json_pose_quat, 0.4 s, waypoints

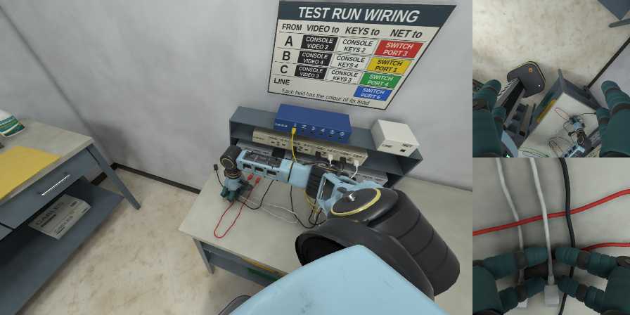R 446 -310 -5, -9 -2 -100, -17 98 0, 6, tips 19 -11 109, 19 12 109, -19 14 109, -19 -15 109. L 500 278 574, 0 0 -100, 91 -43 0, 112, tips 19 66 131, 19 -66 131, -19 -66 131, -19 66 131. Base. Head -38 45. Camera 117 -50 648, 56 -44 -71, -62 -79 0
{"right": {"position": [0.446, -0.310, -0.005], "rotation": [0.047, 0.087, -0.995, 0.006], "gripper": 0.006, "thumb": [0.019, -0.011, 0.109], "index": [0.019, 0.012, 0.109], "middle": [-0.019, 0.014, 0.109], "ring": [-0.019, -0.015, 0.109]}, "left": {"position": [0.500, 0.278, 0.574], "rotation": [0.001, 0.844, 0.536, -0.001], "gripper": 0.112, "thumb": [0.019, 0.066, 0.131], "index": [0.019, -0.066, 0.131], "middle": [-0.019, -0.066, 0.131], "ring": [-0.019, 0.066, 0.131]}, "base": [0.000, 0.000, 0.000], "head": [-0.664, 0.785]}

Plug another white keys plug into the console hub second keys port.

{"right": {"position": [0.446, -0.310, -0.008], "rotation": [0.050, 0.087, -0.995, 0.006], "gripper": 0.000, "thumb": [0.019, -0.002, 0.110], "index": [0.019, 0.003, 0.109], "middle": [-0.019, 0.016, 0.109], "ring": [-0.019, -0.016, 0.109]}, "left": {"position": [0.500, 0.277, 0.574]}}
